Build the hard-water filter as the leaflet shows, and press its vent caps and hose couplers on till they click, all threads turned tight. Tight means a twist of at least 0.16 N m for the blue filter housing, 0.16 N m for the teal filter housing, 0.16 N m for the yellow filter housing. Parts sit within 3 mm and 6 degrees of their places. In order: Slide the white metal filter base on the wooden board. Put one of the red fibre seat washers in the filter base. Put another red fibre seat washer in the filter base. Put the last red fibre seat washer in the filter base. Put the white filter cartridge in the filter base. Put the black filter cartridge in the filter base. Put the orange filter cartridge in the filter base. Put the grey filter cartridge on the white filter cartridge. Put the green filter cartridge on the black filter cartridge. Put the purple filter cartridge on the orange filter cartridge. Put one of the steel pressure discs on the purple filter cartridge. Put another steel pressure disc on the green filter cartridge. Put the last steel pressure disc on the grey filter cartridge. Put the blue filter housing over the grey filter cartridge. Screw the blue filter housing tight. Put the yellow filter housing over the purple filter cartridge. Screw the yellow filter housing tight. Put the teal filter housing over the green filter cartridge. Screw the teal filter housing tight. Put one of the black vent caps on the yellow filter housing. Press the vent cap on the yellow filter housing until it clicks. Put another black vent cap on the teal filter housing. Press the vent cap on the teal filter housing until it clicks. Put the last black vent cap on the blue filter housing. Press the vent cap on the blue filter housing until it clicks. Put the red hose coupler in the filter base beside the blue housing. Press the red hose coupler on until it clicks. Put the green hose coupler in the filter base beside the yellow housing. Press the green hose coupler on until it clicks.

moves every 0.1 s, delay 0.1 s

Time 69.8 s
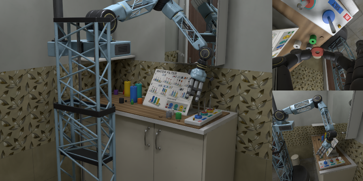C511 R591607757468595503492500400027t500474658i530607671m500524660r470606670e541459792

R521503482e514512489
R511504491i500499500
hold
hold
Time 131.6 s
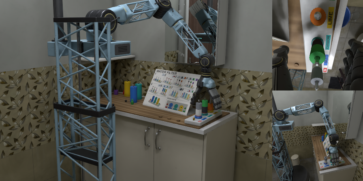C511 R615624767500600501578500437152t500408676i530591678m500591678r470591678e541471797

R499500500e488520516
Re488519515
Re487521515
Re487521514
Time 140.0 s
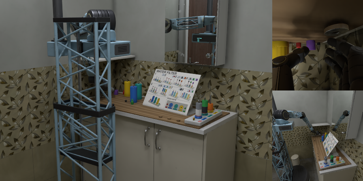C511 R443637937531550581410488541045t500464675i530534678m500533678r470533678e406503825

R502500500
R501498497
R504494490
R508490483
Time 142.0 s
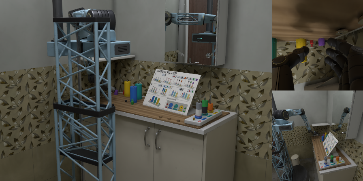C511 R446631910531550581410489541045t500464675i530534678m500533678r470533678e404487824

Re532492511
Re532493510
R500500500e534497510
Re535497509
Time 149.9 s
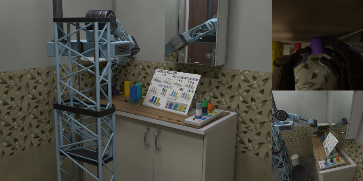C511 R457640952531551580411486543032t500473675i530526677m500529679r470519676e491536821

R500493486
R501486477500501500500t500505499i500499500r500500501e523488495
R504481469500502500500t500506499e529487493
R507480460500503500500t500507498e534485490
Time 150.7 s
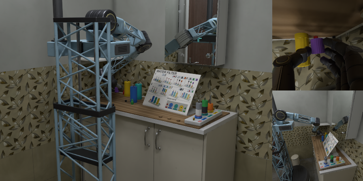C511 R462629925536551578414486549032t500473675i530522677m500529679r470519677e512527816

R516491448500505500500e530493483
R517492448500505500500e527496483
R516491448500505499500t500506498m500489497e525496483
R516491448499505499500t500505499m500490497e524496483
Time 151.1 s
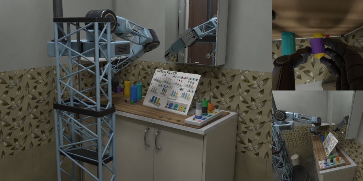C511 R469625903540552576417486554032t500473675i530522677m500529679r470519677e524524808

R516491449499505500500t500504499i500500501r500501500e523498482
R519491450500505500500m500489497e524496481
R523492451500505499500i500501500m500490497e524495480
R528492454500505499500t500504499e526494477
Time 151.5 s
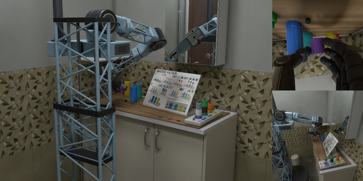C511 R476622881544552573420486559033t500472676i530522677m500529679r470519677e535522800

R533491458500504500500m500491498e528492473
R539491462500504500500t500505499m500489497e529488471
R542492465500504499500t500507498i500499500m500488497r500499500e529485470
R543492468500504499500e530482468
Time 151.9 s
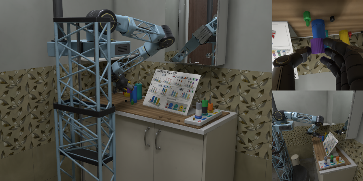C511 R491618864548552570424486563033t500472676i530523677m500528679r470520677e547518789

R544492469500503500500e529481465
R545491469500503500500t500504499i500501500m500490497r500501500e527481463
R545491469500503500500t500502500i500502501m500492498r500502501e525478463
R544491469500504500500e523476464
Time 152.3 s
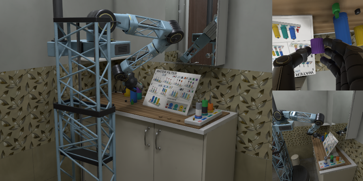C511 R510614850551552568426486566033t500472676i530523677m500528679r470519677e560510774

R543492469500504500500m500491498e522477462
R544492469500503499500m500492498r500501500e519477462
R545491469500503499500t500503499m500493498
R544492469499503500500
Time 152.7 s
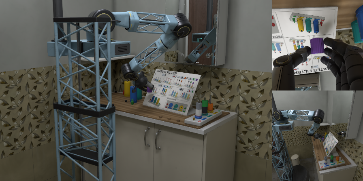C511 R528611837554552566429486569033t500471676i530524678m500527679r470521678e569500758

R544492470499503500500e514477456
R544491469500504500500e513480453
R544491468500504500500e510477456
R544491469500503500500e506472461
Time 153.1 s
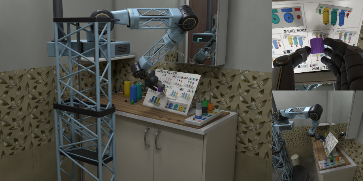C511 R547607824557552563433486573034t500470676i530524678m500527679r470521678e575489741

R544492470500503500500e504474461
R544491469500503500500e503473459
R544491468500503500500e501473460
R544491469500503500500e499473462
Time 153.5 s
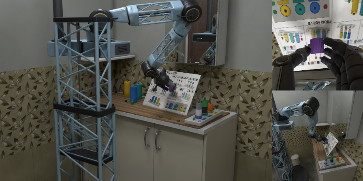C511 R566604810560552561436486575034t500470676i530524678m500527679r470521678e577478723

R544492470500503500500e497476464
R544492470500503499500e496478467
R544492469500503500500e495478466
R546492471500503500500e494480469
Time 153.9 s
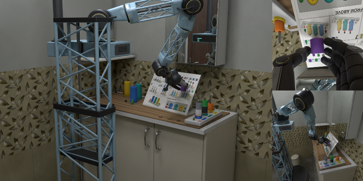C511 R585600797563551558439486578034t500470676i530524678m500527679r470521678e576467708

R547493473500503500500e494483471
R549496478e494488478
R550499482500502500500e496493483
R550501486500503500500e498498487
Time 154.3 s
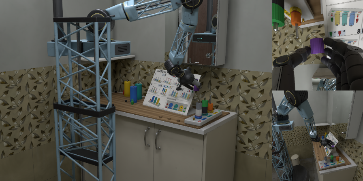C511 R605598787565552556441486580034t500470676i530524678m500527679r470521678e574460696

R548502489500503500500t500505499m500493498e499502490
R538505491m500492498
R525507494500501499500t500506498i500499500r500499500
R512505497500501499500
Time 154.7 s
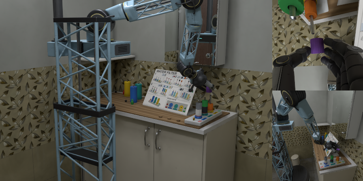C511 R624600782566552554444486582033t500471676i530524678m500527679r470521678e573461691

Rt500504499i500501500m500493498r500501500
Rt500503499r500501500
hold
hold
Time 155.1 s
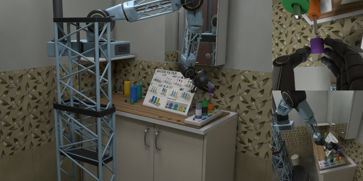C511 R626601781567551554444486582033t500471676i530525678m500527679r470521678e574462691

Rt500505499i500499500m500492498r500499500
hold
R499500501
hold
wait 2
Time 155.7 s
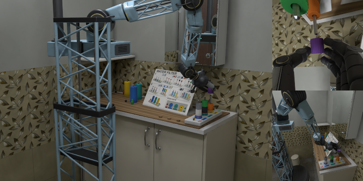C511 R625601782567551554445486582033t500471676i530524678m500527679r470521678e574463692

R500504499499500502500t500504499
R500508499497500504500i500501500m500493498r500501500
R500510500
R500511500e503509501
R499518499e504516497
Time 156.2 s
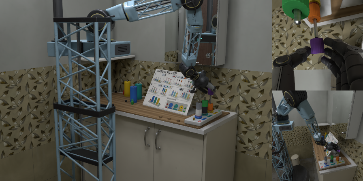C511 R625603782565555553445487582033t500471676i530524678m500527679r470521678e574462694

R499523499t500505499i500499500m500492498r500499500e505522500
R500527500e505524501
R500526500e505525501
R499520500e504519502
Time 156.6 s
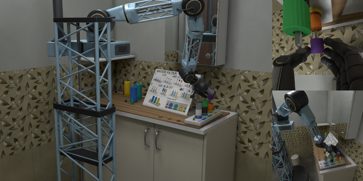C511 R625613782565555552445487582033t500471676i530524678m500527679r470521678e576471694

R500512500e502511500
R499506500t500504499i500501500m500493498r500501500
Rt500503499
hold
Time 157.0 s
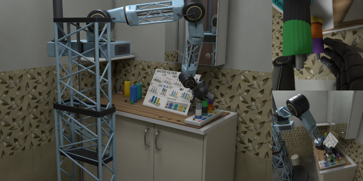C511 R625619781565555552445487582033t500471676i530524678m500527679r470521678e577477694

hold
R500500500t500502500m500496499
R500501500t500501500m500501500
Rt500499500
Ri500501500m500501500r500501500
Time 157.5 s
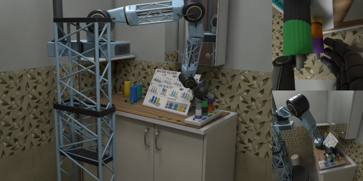C511 R625619781565555552445487582034t500470676i530524678m500528679r470521678e577477694

Rt500499500i500502500m500501500r500502500
Rt500498500i500502500r500502500
Rt500495500i500506500m500504500r500506500
Rt500494499i500507500m500505499r500510500
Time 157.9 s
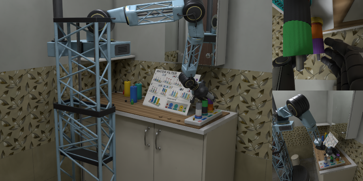C511 R625619781565555552445487582037t500469676i530526678m500529679r470523678e577478694

Rt500496499i500506500
Rm500502499
R499499500r500503500
R496495497
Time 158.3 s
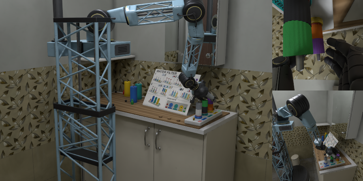C511 R625619781565555552445487582046t500464676i530533678m500534678r470532678e577478694

R491490493
R484483487
R478479482e494478484
R478482482e494481483
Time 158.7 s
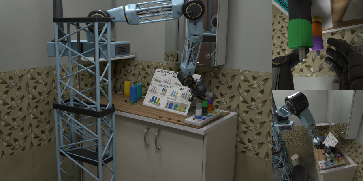C511 R622615779565555552445487582046t500464675i530533678m500534678r470534678e576473692

R481488485e495488485
R489495492
hold
R500500500
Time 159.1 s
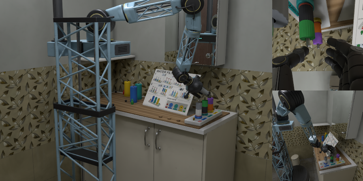C511 R614609772565555552445487582046t500464675i530533678m500534678r470534678e574467686

hold
hold
hold
Rt500497501i500505501m500502501r500505502
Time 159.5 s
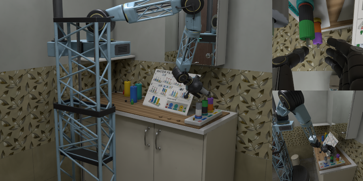C511 R614609772565555552445487582046t500464675i530533678m500534678r470534678e574467686

Rt500484505i500521503m500516504r500523504
Rt500463505i500552501m500536504r500556499
Rt500451501i500579482m500548500r500570487
Rt500462497i500566477m500540496r500556482
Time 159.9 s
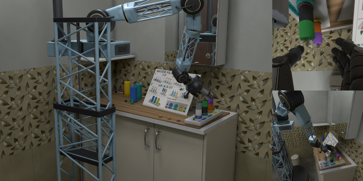C511 R614609772565555552445487582094t500442681i530570682m500559683r470573682e574467686

Ri500537480r500531484
Rt500488495i500515488r500516489
Rt500492497r500512491
hold
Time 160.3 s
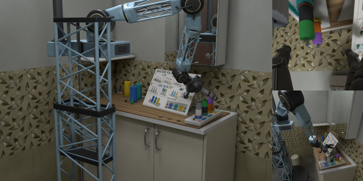C511 R614609772565555552445487582152t500412677i530622659m500590678r470618662e574467686

R497497501500500501500t500501499m500497500r500505496
R494491502499501502500t500507500m500494500
R485487505498502503500t500510500m500491500
R473486511497504505500t500510500m500490500e497477521
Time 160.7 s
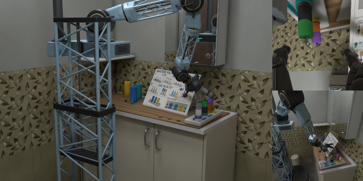C511 R612607773565556551446486583148t500413676i530625657m500585679r470624657e574465687

R461488517497506507500t500510499m500490499e498478531
R455491523496506508500t500508499m500490499e498479541
R452496528495506510500t500506500m500490500e498482547
R453500531495506510500t500506500m500490500e498487549
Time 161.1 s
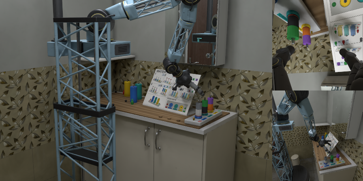C511 R596603780562565544454485588124t500425676i530625657m500571678r470624657e573456699

R454503532496505510500t500507500m500489500e497491550
R454504533496504511500t500508500m500489500e494493550
R455504534496504511500t500508500m500489500e493494548
R454504534496505511500t500508500m500489500e492496547
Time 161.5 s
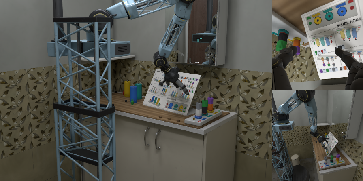C511 R576604794554576535463484591103t500432676i530625657m500558678r470624657e571452719

R455505533496505510500t500508500m500489498e491498547
R455505533496504510500t500509500m500488493e490498544
R455504533497504511500t500509500m500488488e489499540
R455504533497504511500t500509500m500489485e488500539
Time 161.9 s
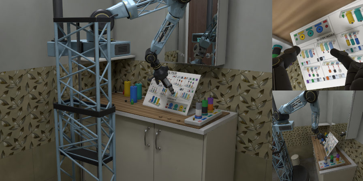C511 R557607808545585528472484595079t500441676i530625657m500543674r470624657e568451738

R456504533497504511500t500509500m500496493e488501537
R456505533497504511500t500509496m500498494e488503535
R456505533498504511500t500510490e488505533
R456504532498504511500t500511486e488506531
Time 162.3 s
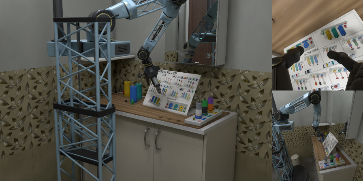C511 R537609821532592522481484597060t500452674i530625657m500535662r470624657e563452755

R456504532498504511500t500510488m500499499e488508530
R456505533498504511500t500505499i500498502m500496499r500498502e489510528
R456505533498504511500t500497503i500500501m500500499r500500499e490514527
R456505533498504511500t500499498m500501500e491515525
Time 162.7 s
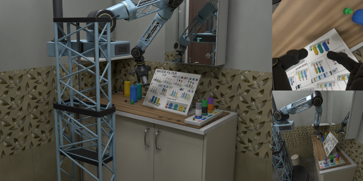C511 R518611835519597517489485598047t500463663i530624657m500533660r470624658e557455768

R456505532499503511500t500501496m500501500r500501499e491516523
R456505532499503511500t500502499i500497503m500496499r500498502e492518521
R457505533499504511500t500501497i500500499m500501500r500501500e493522520
R457506534499504511500t500500498e493524520
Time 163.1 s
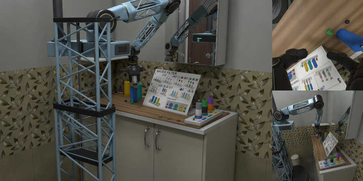C511 R499614849505599514497486599046t500463661i530624658m500532659r470623658e553462779

R460508535500504511500e493528519
R462510538500505511500t500500498i500503497m500501501e493533519
R465512540500506512500i500503497
R468513542500506512500i500503497
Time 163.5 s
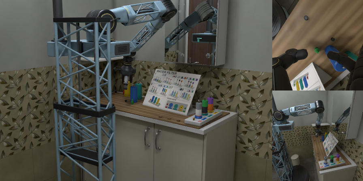C511 R482617865490599512506488599048t500463658i530620661m500535660r470625657e549474788

R469514543501505511500
R470514543501505511500i500503497
R470514544501506511500i500503497
R470515543502506511500i500503497
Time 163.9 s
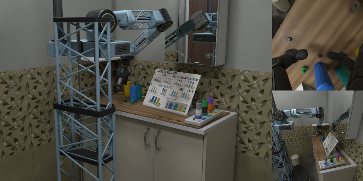C511 R468623883475596513516491598048t500463658i530618663m500535660r470625657e544491796

R470515543502506511500i500504497
R470514543502506511500
R470515543503506511500
R469516543503506511500i500505496
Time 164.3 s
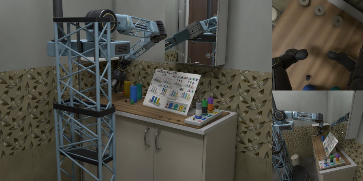C511 R454629901461591517525493596048t500463658i530619662m500535660r470625657e536510802

R470516542503506510500i500505496
R472515540503505510500
R475514534503505508500
R481513525503504506500i500502498
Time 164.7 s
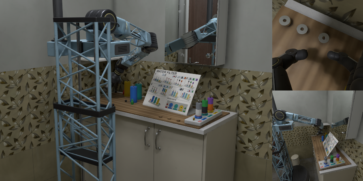C511 R441636919449583522533496594048t500463658i530623659m500535660r470625657e523529808

R488509515
R495505506502501501500
hold
Ri500503497
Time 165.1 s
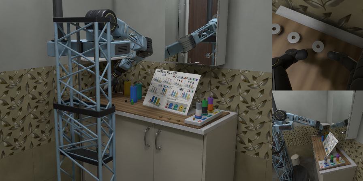C511 R436639924446581525536495593048t500463658i530623659m500535660r470625657e515536810

hold
R499500500
hold
R498505503
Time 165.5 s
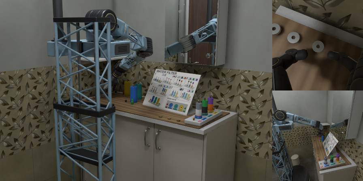C511 R436639924446581525536495593048t500463658i530622659m500535660r470625657e516536810

R495511505
R491515505
R490515505
R492514505499501500500e483504508
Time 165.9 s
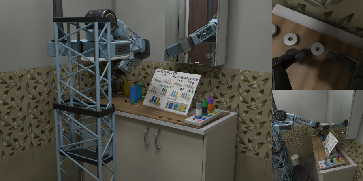C511 R434644926446581525536495593048t500463658i530622659m500535660r470625657e511539811

R492514504498500501500e482499508
R494512503498500501500e484501507
R495509502499500501500r500502498e488502505
R498507500
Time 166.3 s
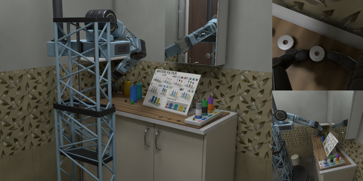C511 R431648928446581524536496593048t500463658i530622659m500535660r470628654e505540814

hold
Rr500498502
Rr500497503
Rt500501501i500502498m500498500r500495505
R500503501t500504501m500495500
R500503501497499501500t500508501m500492500r500496504
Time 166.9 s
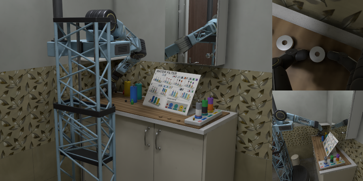C511 R431649928446581525537495593047t500464657i530622659m500534660r470629653e504540815

R499503500t500511500m500490500
R499503500t500506500m500495500
Rt500499500m500499500
Rt500501499i500502498m500495497r500495505
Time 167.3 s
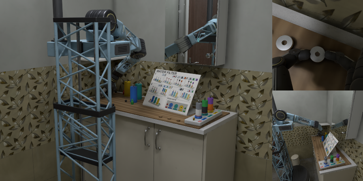C511 R431649928447581525537495593033t500471658i530621660m500527661r470629653e504539815

Rt500504497i500498502m500490495r500491508
Rt500507497i500494505m500487494r500490509
Ri500492506r500491508
Rt500508497i500492506r500493507
